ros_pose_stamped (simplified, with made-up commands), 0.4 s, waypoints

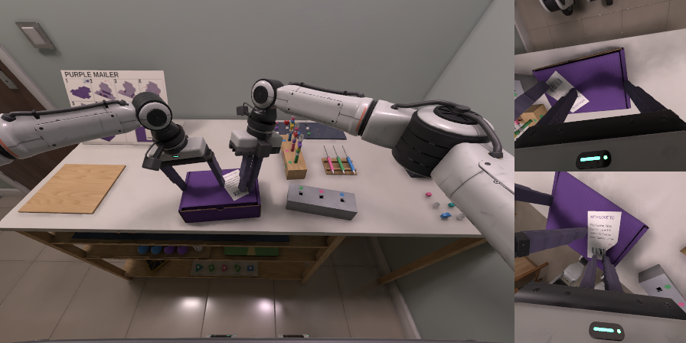R 478 34 895, -27 23 -94, 43 -84 -33, 16. L 499 170 878, 6 -16 -99, -1 99 -16, 115. Base. Head 0 48. Camera 148 0 1326, 67 0 -74, 0 -100 0
right_pose: {position: {x: 0.4777, y: 0.0337, z: 0.8953}, orientation: {x: -0.955, y: -0.239, z: 0.104, w: 0.145}}
right_gripper: {position: 0.0159}
left_pose: {position: {x: 0.4990, y: 0.1701, z: 0.8779}, orientation: {x: -0.005, y: 0.996, z: -0.079, w: 0.029}}
left_gripper: {position: 0.1145}
base: {forward: 0.0000, left: 0.0000, turn_left: 0.000}
head: {pan: 0.001, tilt: 0.839}

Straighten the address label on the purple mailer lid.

right_pose: {position: {x: 0.4769, y: 0.0345, z: 0.8900}, orientation: {x: -0.955, y: -0.239, z: 0.103, w: 0.141}}
left_pose: {position: {x: 0.4987, y: 0.1696, z: 0.8749}, orientation: {x: -0.005, y: 0.996, z: -0.085, w: 0.028}}
left_gripper: {position: 0.1147}
base: {forward: -0.0001, left: 0.0001, turn_left: 0.000}
head: {pan: -0.001, tilt: 0.838}
